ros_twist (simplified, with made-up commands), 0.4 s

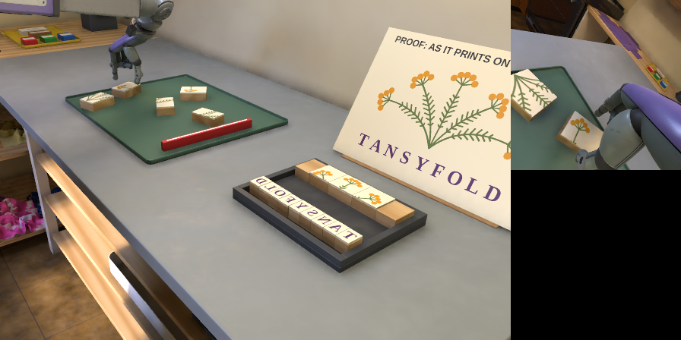R 613 367 52, 0 0 -100, -44 90 0, 34, tips 15 11 122, 15 84 123, 7 36 86, -9 31 78, -18 32 70. Base. Camera 99 -868 443, 55 70 -46, 79 -61 2

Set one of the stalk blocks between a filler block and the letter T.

twist: {linear: {x: -0.003, y: 0.001, z: -0.015}, angular: {x: 0.00, y: 0.00, z: 0.02}}
gripper: {position: 0.035}
thumb: {thumb_x: 0.000, thumb_y: 0.000, thumb_z: 0.000}
index: {index_x: 0.000, index_y: 0.000, index_z: 0.000}
middle: {middle_x: 0.000, middle_y: 0.000, middle_z: 0.000}
ring: {ring_x: 0.000, ring_y: 0.000, ring_z: 0.000}
little: {little_x: 0.000, little_y: 0.000, little_z: 0.000}
cmd_vel: {linear: {x: 0.000, y: 0.000}, angular: {z: 0.000}}
